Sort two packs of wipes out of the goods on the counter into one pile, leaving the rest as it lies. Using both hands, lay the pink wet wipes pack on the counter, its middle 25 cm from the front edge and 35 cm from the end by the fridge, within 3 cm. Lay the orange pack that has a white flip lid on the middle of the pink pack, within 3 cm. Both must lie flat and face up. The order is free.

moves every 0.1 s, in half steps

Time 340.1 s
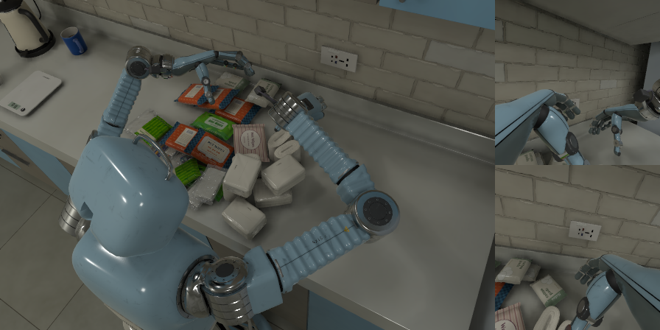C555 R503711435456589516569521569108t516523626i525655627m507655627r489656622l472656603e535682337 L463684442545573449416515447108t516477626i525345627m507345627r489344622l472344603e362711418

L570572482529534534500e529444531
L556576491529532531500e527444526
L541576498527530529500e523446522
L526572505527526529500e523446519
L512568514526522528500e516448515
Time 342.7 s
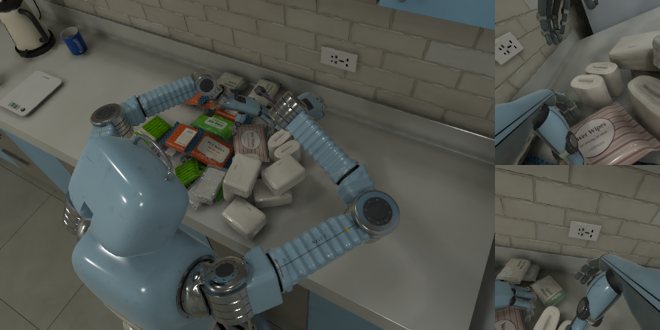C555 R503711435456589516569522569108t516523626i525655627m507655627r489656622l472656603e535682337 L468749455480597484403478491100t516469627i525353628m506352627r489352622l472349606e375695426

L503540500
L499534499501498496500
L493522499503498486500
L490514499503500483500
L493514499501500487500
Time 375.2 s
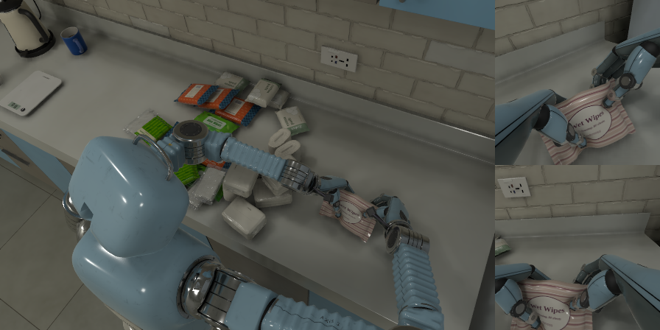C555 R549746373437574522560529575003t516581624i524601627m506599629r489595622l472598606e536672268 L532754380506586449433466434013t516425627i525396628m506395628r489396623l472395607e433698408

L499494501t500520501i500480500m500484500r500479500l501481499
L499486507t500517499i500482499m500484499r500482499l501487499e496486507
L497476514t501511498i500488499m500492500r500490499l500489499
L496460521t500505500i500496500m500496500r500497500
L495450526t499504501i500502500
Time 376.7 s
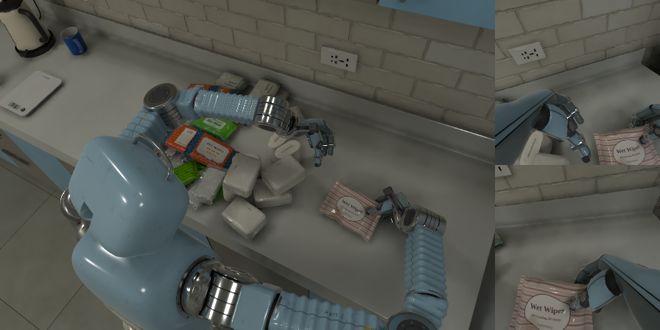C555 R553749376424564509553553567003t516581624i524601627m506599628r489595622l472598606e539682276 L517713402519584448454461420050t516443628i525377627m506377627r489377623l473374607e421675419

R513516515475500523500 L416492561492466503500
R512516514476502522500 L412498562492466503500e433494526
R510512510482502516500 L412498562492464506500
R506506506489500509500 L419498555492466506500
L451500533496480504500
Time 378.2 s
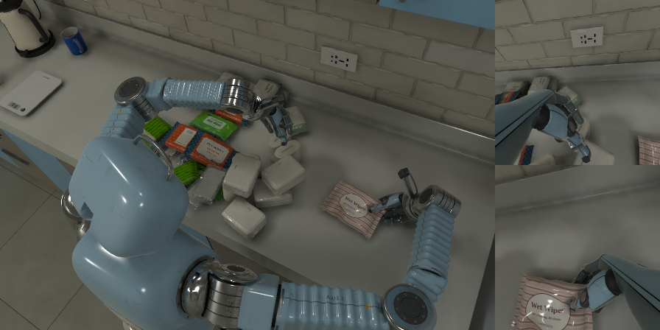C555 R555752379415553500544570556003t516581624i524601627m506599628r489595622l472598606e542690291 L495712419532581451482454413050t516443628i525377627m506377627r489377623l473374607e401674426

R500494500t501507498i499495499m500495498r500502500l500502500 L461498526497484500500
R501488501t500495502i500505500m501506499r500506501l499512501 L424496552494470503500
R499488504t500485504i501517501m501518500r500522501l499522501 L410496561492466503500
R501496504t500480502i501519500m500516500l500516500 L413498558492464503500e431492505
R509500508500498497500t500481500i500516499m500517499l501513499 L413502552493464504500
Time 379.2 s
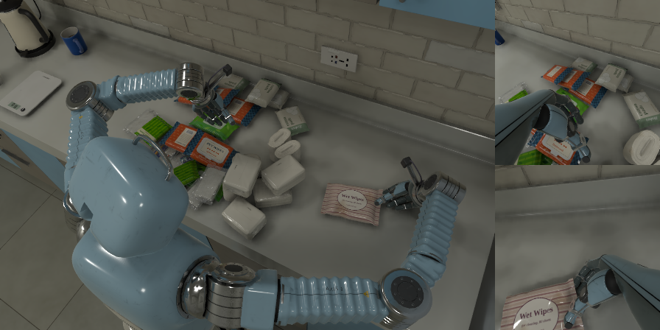C555 R562750386421561496547565559053t516556628i525627627m507622627r489623622l473626606e542691299 L452716442554578468536444425050t516443628i525377627m506377627r489377623l473374607e369674427

R524504527501492487500i500497500 L411530514493468504500
R524500527501494487500i500496500 L411530514493468504500e436494480
R522480524500502486500 L411528514493468504500
R516454515498512482500r500501500 L412528513493468504500
R507434507497522480500t500499500i500499500r501496501 L414528511493470504500
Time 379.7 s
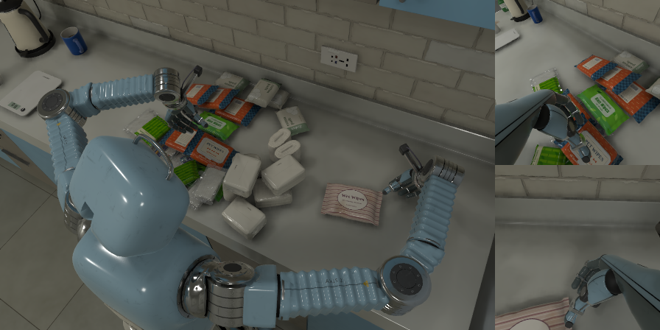C555 R568744391430571497557559557050t516557628i525623627m507622627r488629622l473626606e543689304 L427724447560578481558442443050t516443628i525377627m506377627r489377623l473374607e351673421

R501422501497526480500r501494501e505442472 L420526511494472503500
R500422500495526482500 L439520508497478503500
R500428500496526485500 L462512505497486503500
R500448500497518489500 L483506503
R500468500498510493500
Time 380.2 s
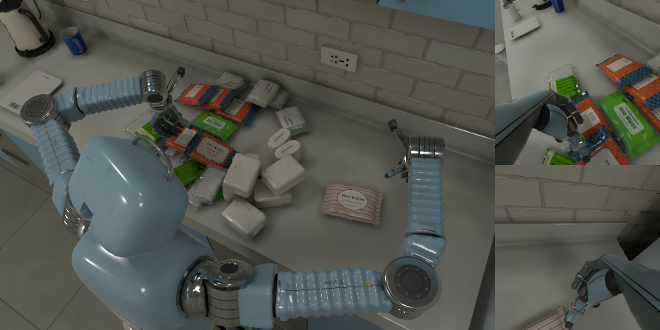C555 R569726392442581508576550541050t516556628i525623627m507622627r489624623l473626606e543676300 L416728449561578487566441454050t516443628i525377627m506377627r489377623l473374607e342672416

R500486500
R500496500500502500500
hold
hold
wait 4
L500500497
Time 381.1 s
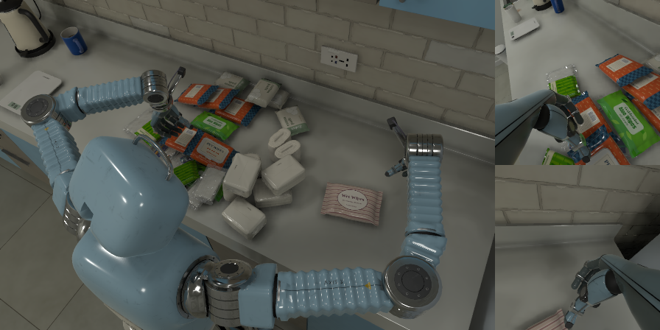C555 R569725392443582509577550539050t516556628i525623627m507622627r489624623l473626606e543676300 L416728449561578487566441454050t516443628i525377627m506377627r489377623l473374607e342672416

hold
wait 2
Rt505502500i500504501m500501501
Rt532517496i501525500m500513504r500505501l499501500
Rt552540479i502550491m499544503r498528502l496511499
Rt549558457i503564471m498578480r495560488l491526494
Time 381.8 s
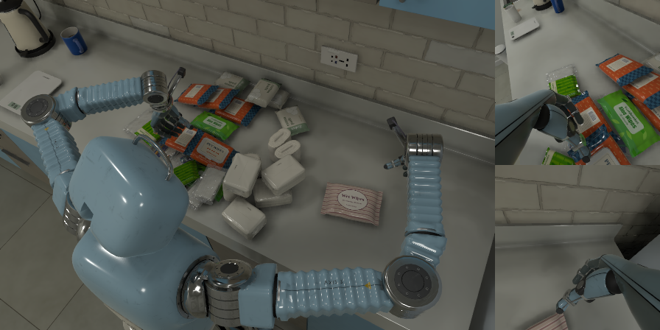C555 R569725392443582509577550539056t548572624i526649627m507640632r489633625l471629606e543676300 L416728449561578487566441454050t516443628i525377627m506377627r489377623l473374607e342672416

Rt517563442i503550467m498572468r493563478l488535485
R499498499t492546452i501527475m498542471r493550466l488532478
Rt483525475i501511486m499515483r496522479l492522478
Ri500506491m500508489r498510486l496512485
Rt493504498m500506491r500504493l498506492
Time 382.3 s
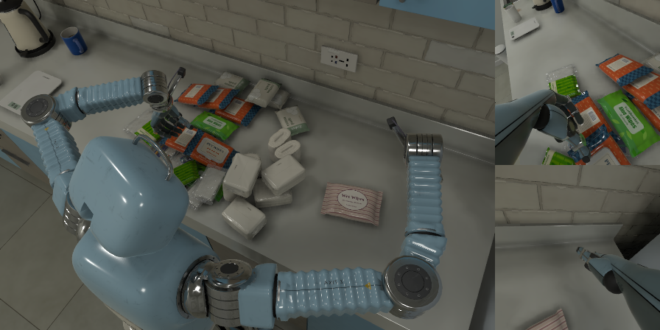C555 R569725392443582509577550539053t561639562i529702591m504714597r480703592l456673580e543675300 L416728449561578487566441454050t516443628i525377627m506377627r489377623l473374607e342672416

R493498502500500503500i500503496
R479496505497502509500i500501500r500501498
R455490512495508514500i500501500
R428486517493512521500t501500500
R410484521492514528500t499500500i500498502
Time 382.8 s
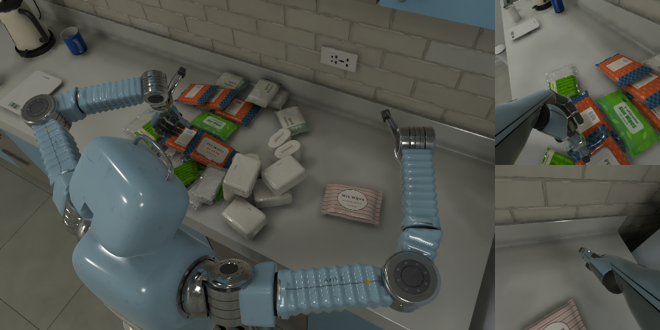C555 R559723395435575510574559533054t558640561i529705587m504718592r480706588l456676577e543675303 L416728449561578487566441454050t516443628i525377627m506377627r489377623l473374607e342672416

R403482523491514533500t500500499i500497504
R401482524492514534500t499500500i500496505
R400480523492516534500t499501500i501503494
R398480521491516533500e496500535
R399482524491516533500e495500534
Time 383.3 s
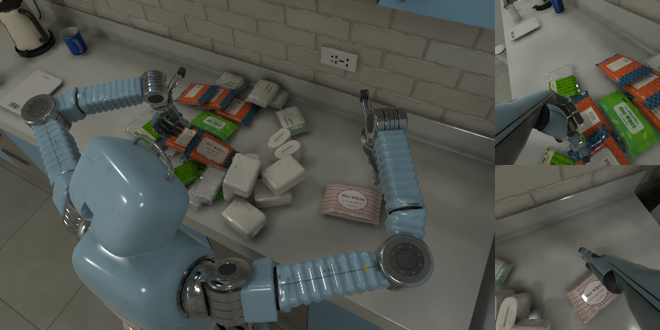C555 R531717401417554517556581518052t558640561i529701594m504718592r480706588l456676577e543676312 L416728449561578487566441454050t516443628i525377627m506377627r489377623l473374607e342673416

R400486523491514533500t499500500
R401492521492514531500i500503494
R418514515493512527500
R445540511496508518500
R470558505499504510500 L500498500
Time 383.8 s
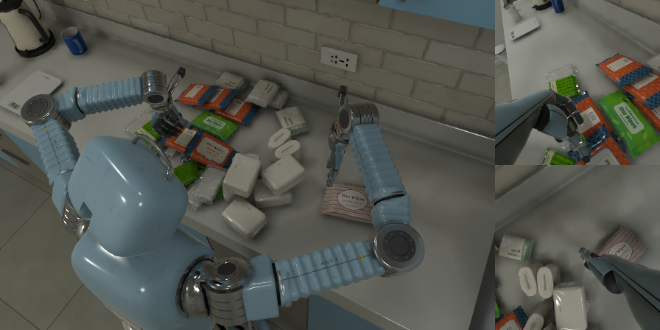C555 R507718407409533525535593506053t557640561i529702592m504718592r480706588l456676577e541681319 L416729449561578487566441454050t516443628i525377627m506377627r489377623l473374607e342672416

R487564499
R500554494
R511538491
R520520488
R525508485
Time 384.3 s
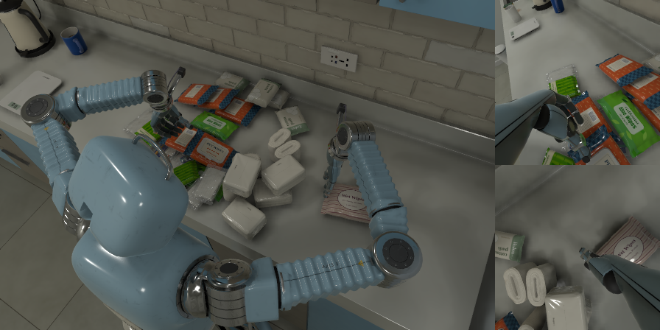C555 R508731406408531525534594506053t557640561i529702592m505717592r480706588l456676577e541687316 L416728449561578487566441454050t516443628i525377627m506377627r489377623l473374607e342672416

R528500485
R528498485m500501499
R518488493
R500468503497502500500m500501499
R490442513497506500500
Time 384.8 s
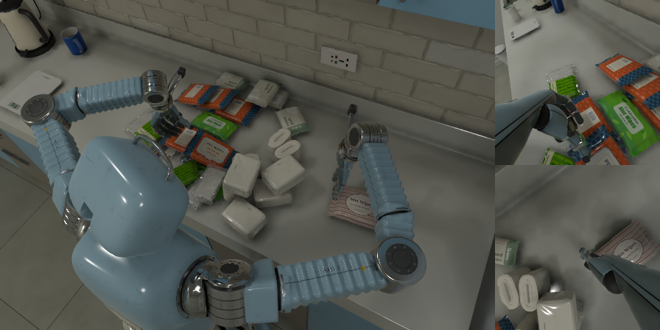C555 R513728404409531525534594505053t557640561i529702592m505718592r480706588l456676577e542685314 L416728449561578487566441454050t516443628i525377627m506377627r489377623l473374607e342672416

R493420518497508500500
R499408521496508499500
R500406520494510500500e492450537
R497420517496508501500
R497442511497506500500
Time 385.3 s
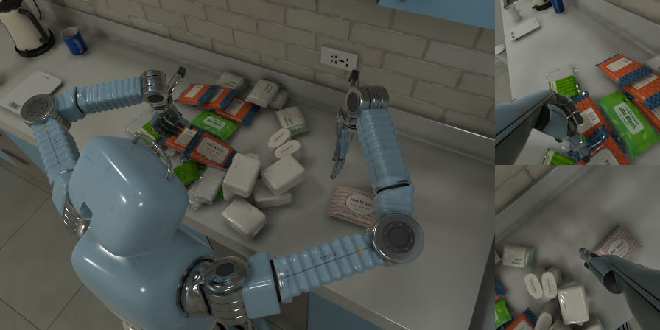C555 R512705409411533532534594498053t557640561i529702592m505718591r480706588l456676577e540674322 L416728449561578487566441454050t516443628i525377627m506377627r489377623l473374607e342672416

R500468506
R500488503
hold
R500498500
hold
R493500502 Lt500503500i500498500m500498500r500498500l500498499
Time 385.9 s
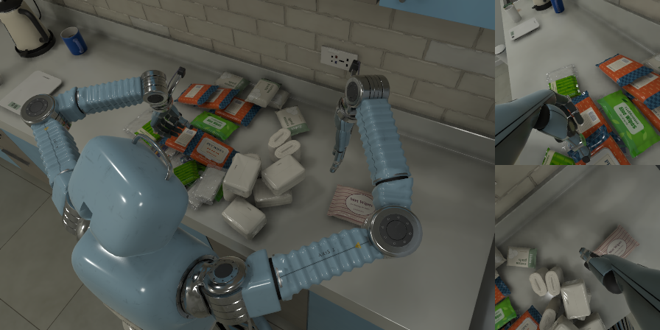C555 R512700410412533533534594497053t557640561i529702592m505718591r480706588l456676577e540672324 L416728449561578487566441454050t516443628i525377627m506377627r489377623l473374607e342672416

R480500509500502500500
R458498520
R433494532499504501500
R414494539499504501500
R407494541499504501500
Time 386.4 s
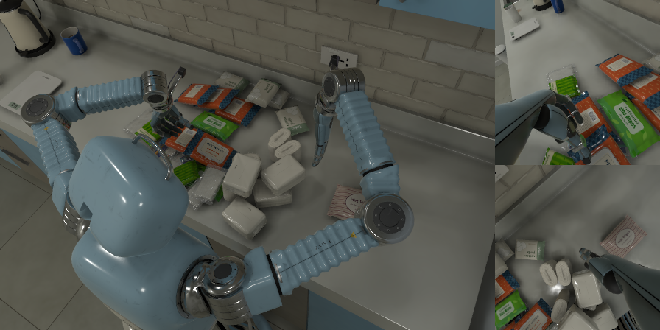C555 R499700417412533535534594495053t557640561i529702592m505718591r480706588l456676577e537672332 L416728449561578487566441454054t516445628i525376627m506376627r489375623l473372606e342672416

R406494542499506501500
R406494542500506503500
R404494541500506503500e464486557
R406494542499506501500
R406492542499504501500
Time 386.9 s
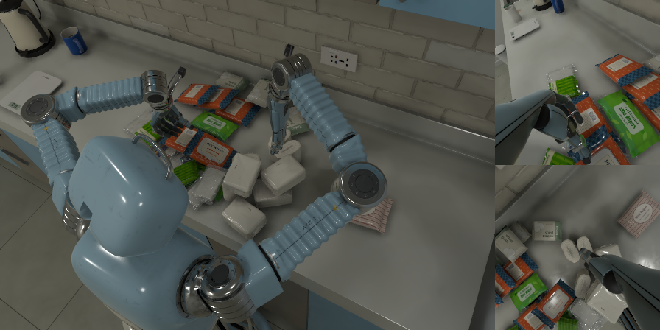C555 R473698429414532539532594492053t557640561i529702592m505718591r480706588l456676577e527669349 L416728449561578487566441454054t516445628i525376627m506376627r489375623l473372606e342672416

R404494544499504501500
R406494542500506503500
R406494542500506503500
R413506538500506500500
R423528531500504500500
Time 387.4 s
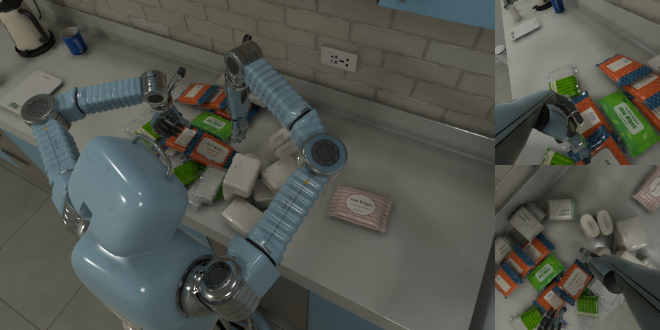C555 R447698441415532542530595489053t557640561i529702592m505718591r480706588l456676577e510667365 L416728449561578487566441454054t516445628i525376627m506375627r489375623l473372606e342672416

R441548521501504501500
R465564508
R483572500 L503504497
R490574496e506538497 L506516497497498497500
R494572494e506536497 L506526497497498494500
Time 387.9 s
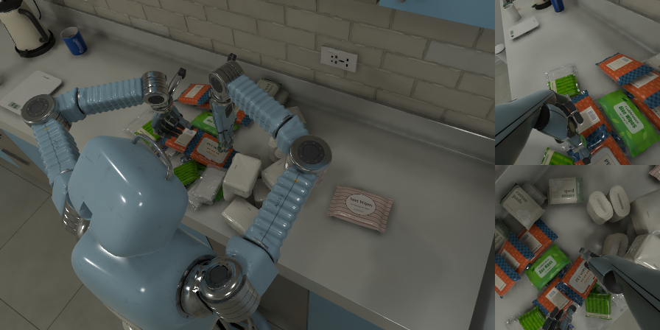C555 R437715444416531544529595489053t557640561i529702592m505718591r480706588l456676577e506676369 L416730449561578487566440455054t516445628i525376627m506375627r489375623l473372606e343673416

R494568494e506532497 L507534496497500494500
R496556496 L508536494497500494500
R499540499 L508534494497500494500
R499530499 L507528496497500497500
R497524500m500499501 L504522496499500499500
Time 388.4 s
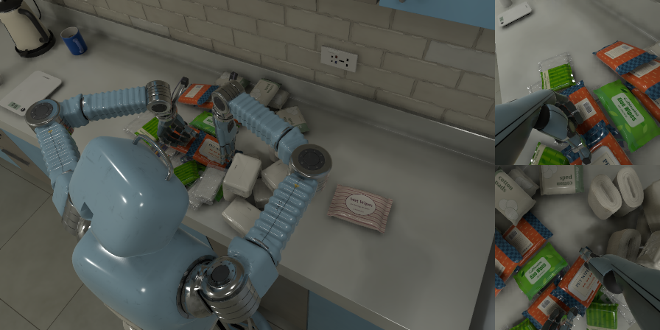C555 R436729444416532544530595489053t557640561i529702592m505719590r480706588l456676577e506683369 L419739448565575485563436456054t516445628i525376627m506375627r489375623l473372606e342677416

R497518500 L503516497
hold
L500500500
R500504500500500503500m499500500
hold
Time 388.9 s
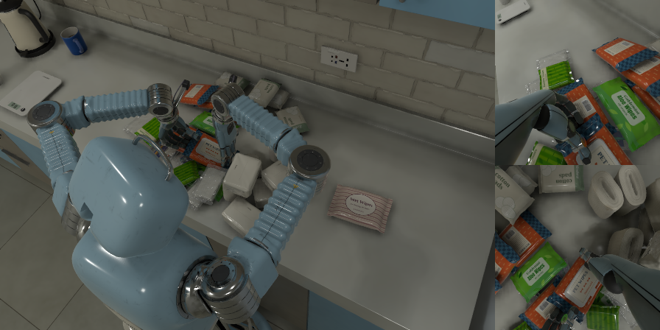C555 R436731444416532543530595489053t557640561i529702592m505717592r480706588l456676577e506683369 L419741447565574485563436457054t516445628i525376627m506375627r489375623l473372606e342678416

hold
R497502500
hold
Rm499500499 L504500499
L510502496
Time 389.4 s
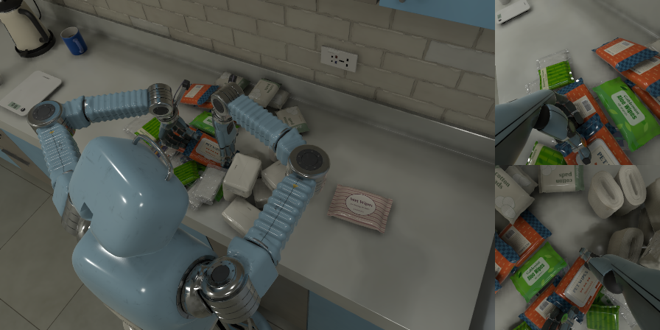C555 R435731444416532543531595489053t557640561i529702592m505717592r480706588l456676577e506683369 L419741447565574485563436457054t516445628i525376627m506375627r489375623l473372606e343679417

L515502493
Rm499501500 L517500491499500499500
L518500490497500497500
L518500490497500494500
L520500491497500494500
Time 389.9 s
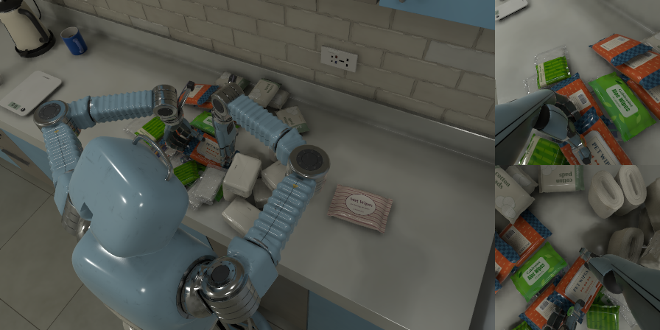C555 R435731444416532543530595489053t557640561i529702592m504718592r480706588l456676577e506683369 L424741445567573484562434458054t516445628i525375627m506375627r489375623l473372606e345680418

L517500491497500494500
Ri501503493 L514500494i500501501
Ri501503492 Lm500501500
Ri501503491m501499500
Ri500501496 Li500502500
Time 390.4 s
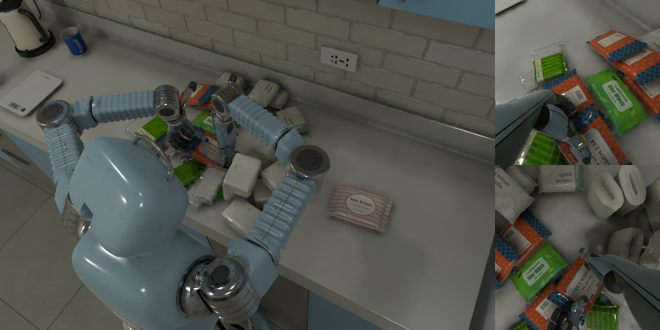C555 R436731444416532543531595489054t557640561i529704588m504718591r480706588l456676577e506683369 L426741444568571483560432458054t516445628i525375628m507375627r489375623l473372606e346681419

Ri500501495
Ri500500499
Ri500501500
Ri500500502m501500501
hold
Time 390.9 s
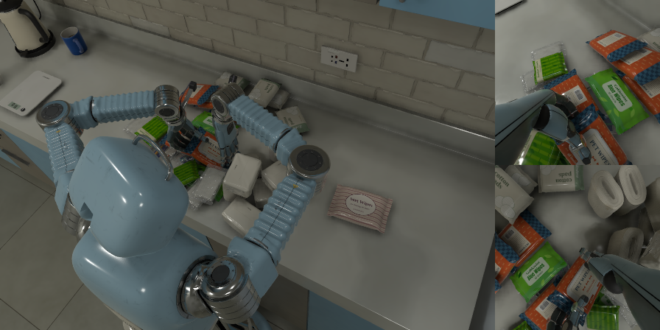C555 R435731444416532543530595489054t557640561i529705586m505718591r480706588l456676577e506684369 L426741444568571483560432458053t516445628i525376628m506376627r489375623l473372606e346681419

hold
R500502500
Lm500500499
hold
Rm500500501 Li499501499
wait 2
Lm500500501
Li501501500
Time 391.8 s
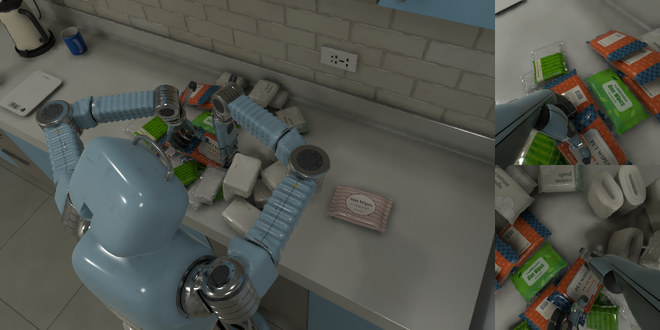C555 R436731444416532543530595488054t557640561i529704587m505718592r480706588l456676577e506683369 L426741444568571483560432458053t516445628i524376627m506376627r489375623l473372606e346681419

Rm500499500
Li501500501
hold
hold
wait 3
Li499501500
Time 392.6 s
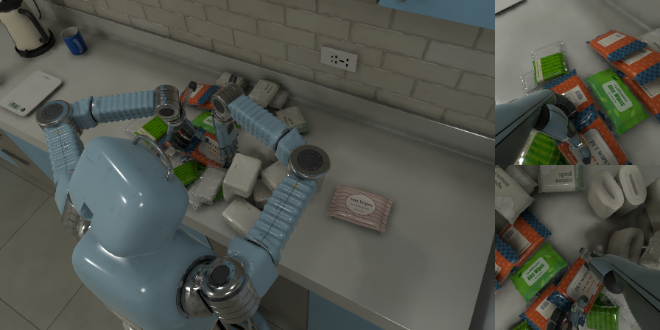C555 R436731444416532543530595489054t557640561i529704587m505717591r480706588l456676577e506684369 L426741444568571483560432458054t516445628i525375628m507376627r489375623l473372606e346681419

Rm500501500
hold
hold
Li500502500
hold
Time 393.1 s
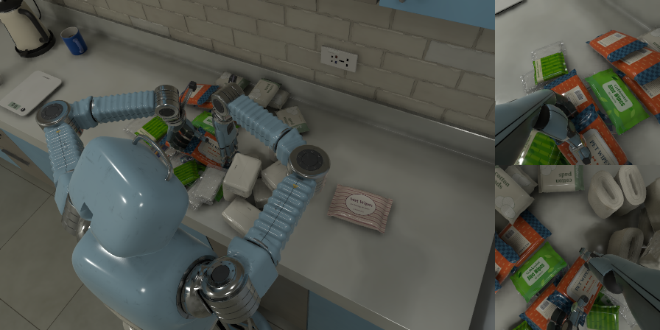C555 R436731444416532543530595489054t557640561i529704587m505718592r480706588l456676577e506683369 L426741444568571483560432458053t516445628i524376628m506376627r489375623l473372606e346681419

Rm499499500
hold
Li501501500
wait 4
Rm500500501 Li500500499
hold
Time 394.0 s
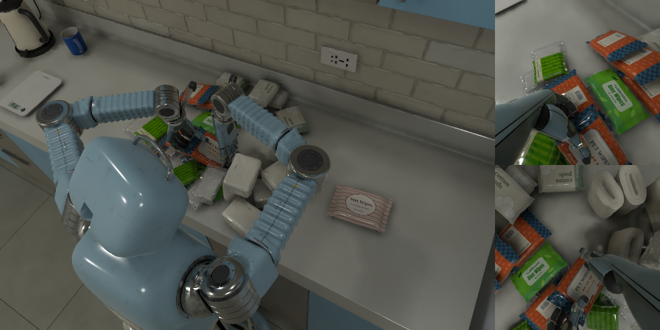C555 R436731444416532543530595489054t557640561i529704587m504718591r480706588l456676577e506684369 L426741444568571483560432458053t516445628i525376627m507376627r489375623l473372606e346681419

Li499500500
hold
hold
hold
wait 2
L506502497497500497500t500498500i500503500m500503500r500502500l500503500
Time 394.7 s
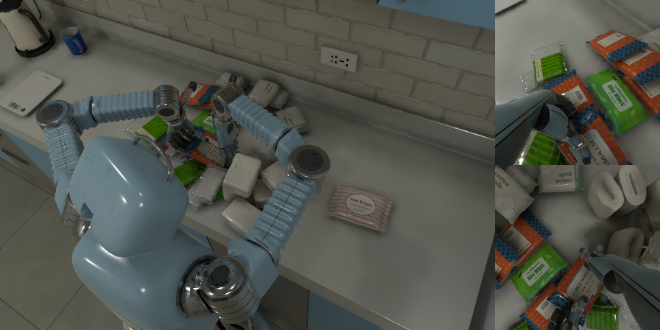C555 R436731444416532543530595489054t557640561i529704587m504718592r480706588l456676577e506683369 L426741444568571483560432459054t516445628i524376627m506376627r489375623l473372606e346681419

L510506496496500493500t500495500i500505500m500505500r500505500l500506500
L514508494493500490500m500505500
L517508494491500489500t500495499i500505500m500505500r500505500l500506500
L517508494493500490500t500496499i500505500m500505500r500505500l500506500
L513510496494500492500t500496499i500505500m500505500r500505500l500506500
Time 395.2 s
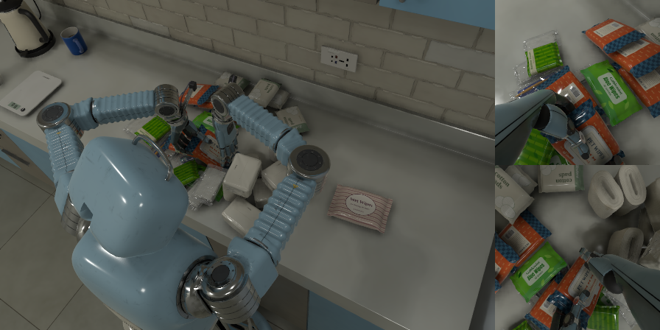C555 R436731444416532543530595489054t557640561i529704587m504718592r480706588l456676577e506684369 L430742442574564478554425463038t517438627i524382627m507384627r489383623l473382606e346682419

L508508497t500495499i500505500m500505500r500505500l500506500
Lt500495499i500505500m500505500r500505500l500506501
Lt500501500i500505500m500505500r500505500l500506501
Li500505500m500505500r500505500l500505500
Li500505500m500505500r500505500l500505500
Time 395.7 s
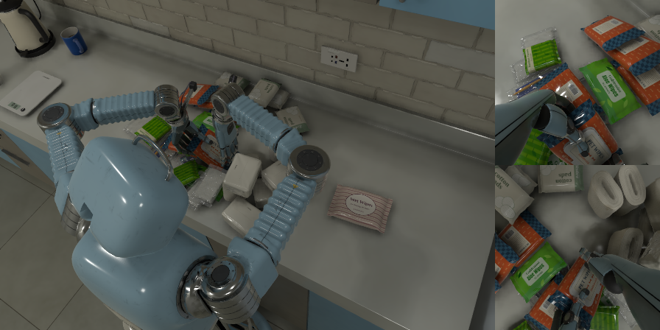C555 R436731444416532543531595489054t557640561i529704587m505718591r480706588l456676577e506683369 L431743442575563478554424464029t517436627i525389627m507392627r489391623l472391606e346683418

Li500505500m500505500r500505500l500505500
Li500505500m500505500r500505500l500505500
Li500505500m500505500r500505500l500505500
Li500505500m500505500r500505500l500505500
Li500505500m500505500r500505500l500505500
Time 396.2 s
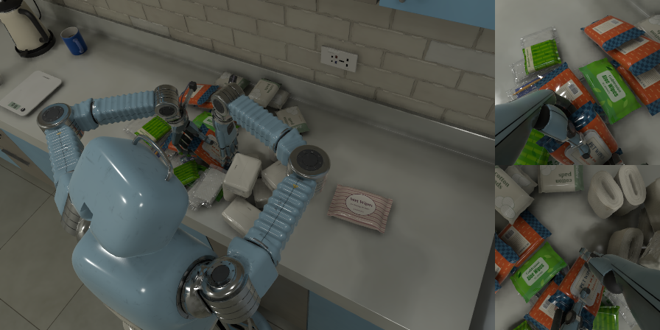C555 R436731444416532543531595489054t557640561i529704587m504718591r480706587l456676577e506683369 L431743442575563478553424464024t517437629i525395628m507398627r489398623l472399606e346683418

Lt499503499i500505500m500505500r500505500l500505500
Li500505500m500505500r500505500l500505500
Li500505500m500505500r500505500l500505500
Li500505500m500506500r500505500l500505500
Li500505500m500506500r500505500
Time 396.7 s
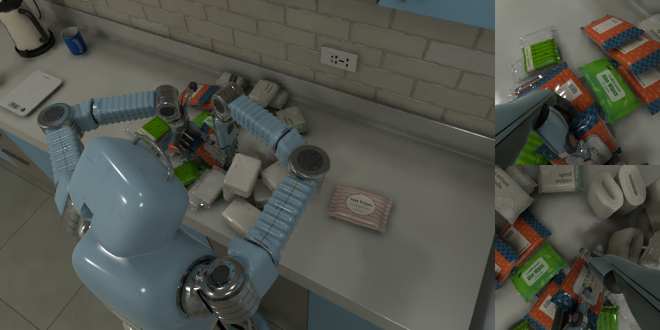C555 R436731444416532543530595489054t557640561i529704587m504718592r480706587l456676577e506683369 L431743442575563478553424464024t516443628i525402628m507404628r489406623l472407606e346683418

Li500506500m500506500r500505500
Li500506499m500506499
Li500506499
Rm501500500r500500501 Lt500492501i499502499m499502499
Lt501478497i498504499m499504499
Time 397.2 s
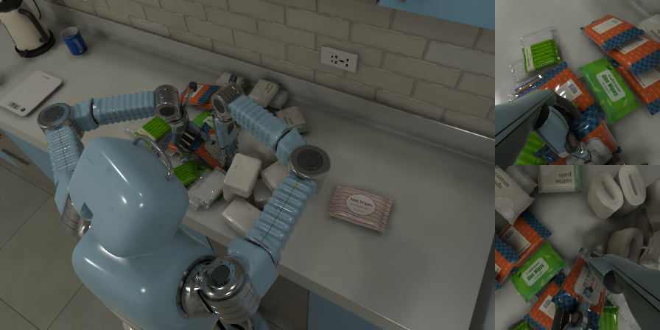C555 R436731444416532543531595489054t557640561i529704587m505718592r480707587l456676577e506683369 L431743442575563478553424464020t516444629i525406628m507408628r489409623l472408606e346683418

Lt502471493i498508497m499506498
Rr500500501 L500502500500500500500t502469490i498510496m499507497
Rr500499501 Lt501476491
L500502500t501481492r500501499
Rm499500500r500501499
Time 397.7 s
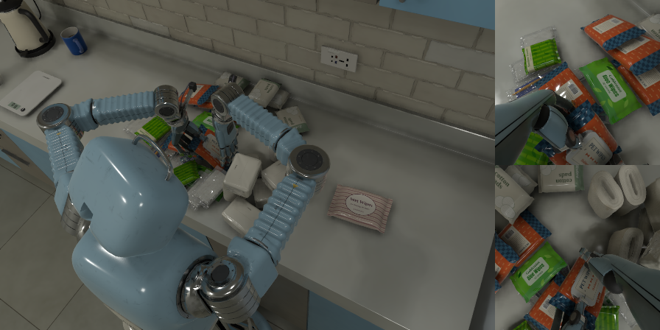C555 R435731444416533543531594488054t557640561i529704587m505718592r480706587l456676577e506683369 L431743442575563478553423464004t516427626i525407627m506407628r489408623l472408606e346683418

Rr500499501
hold
R500502500
Lt501486494
hold
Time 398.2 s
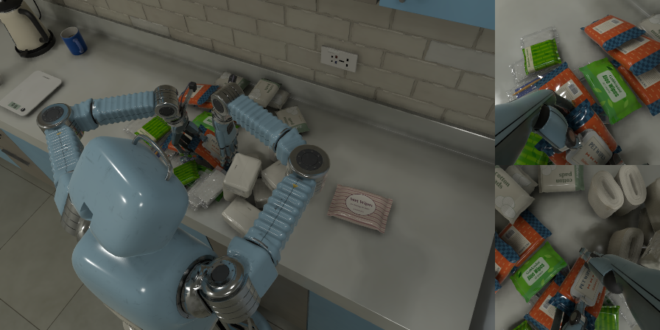C555 R435731444416532543531595489054t557640561i529704587m504718592r480706588l456676577e506683369 L431743442575563478553424464003t516426625i525407627m506407628r489408623l472408606e346683418

hold
hold
hold
Rm500501500r500500501
hold
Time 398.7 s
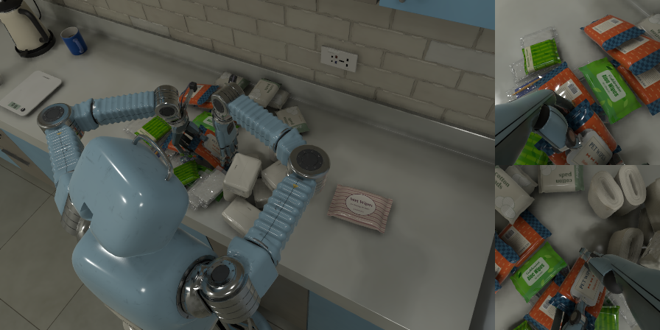C555 R436731444416532543531595489054t557640561i529704587m504718592r480707587l456676577e506683369 L431743442575563478553424464003t516426625i525407627m506407628r489408623l472408606e346683418

hold
hold
Rm500501497
hold
Rm500501498
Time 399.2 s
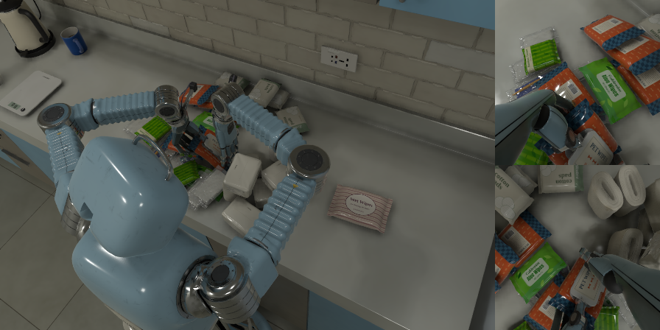C555 R436731444416533543531594488054t557640561i529704587m504718591r481707586l456676577e506683369 L431743442574563478553424463003t516426625i525407627m506407628r489408623l472408606e346683418

Rr499498503
R497500500
Rm500500499r499498504
Rr500498504
Rm500499500
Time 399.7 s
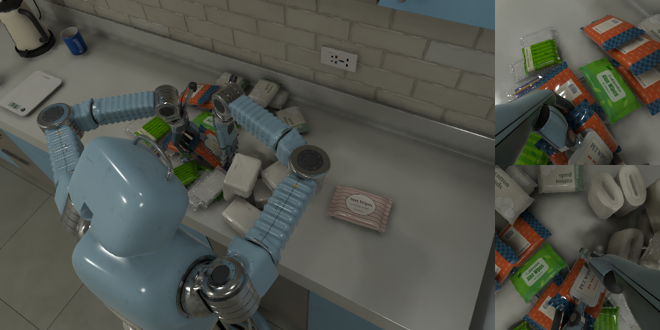C555 R436731444416533543531594489055t557640561i529704587m505719589r479707587l456676577e506684369 L431743442575563478553424464003t516426625i525407627m506407628r489408623l472408606e346683418

Rm500498502r501498503
hold
Rr501498503
Rm500499503
hold
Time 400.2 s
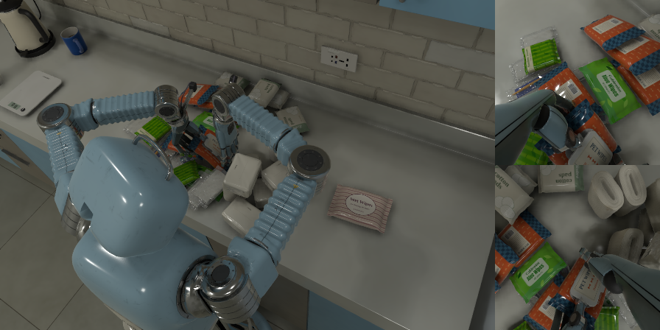C555 R436731444416532543531595489054t557640561i529704587m505718590r480706588l456676577e506684369 L431743442575563478553424464003t516426625i525407627m506407628r489408623l472408606e346683418

hold
Rm500499503
hold
Rr501499502
R497494500m499499502
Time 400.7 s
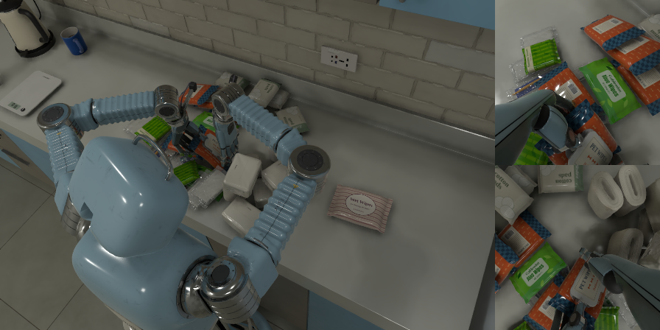C555 R436731444416533543531594488054t557640561i529704587m505718591r480706588l456676577e506684369 L431743442575563478553424464003t516426625i525407627m506407628r489408623l472408606e346683418

R497482500m499499501
R501462501m499499502
R507434501m500499501
R510412501 L501496501
R510400504m499499501 L503492508t501489496i498508497m500508497
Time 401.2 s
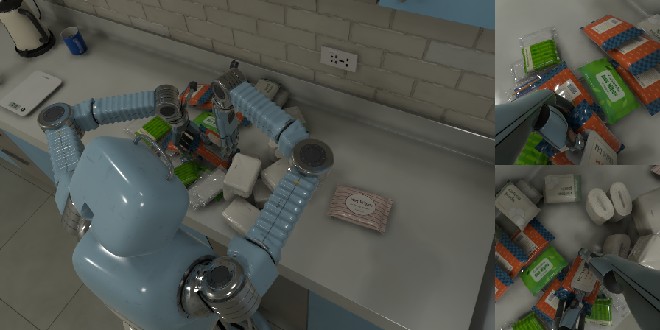C555 R438716444416532543530595489055t557640561i529704587m506719590r480705589l456676577e507677369 L431743442575563478553423464003t516426625i525407627m506407628r489408623l472408606e346683418

R514396503m497497505 L504488515500500497500t501493498i499506498m500506498e506492503
R528400497m499499501r501500499 L505484521499500496500t501495498i499505498e506488503
R546412487503498503500m500500499r500501498 L507474521497500497500t501492497
R567440471504494504500 L514458520497502494500t501490496i498507498m500507498
R583466458504492504500 L521444518496504493500t501488495i498508497
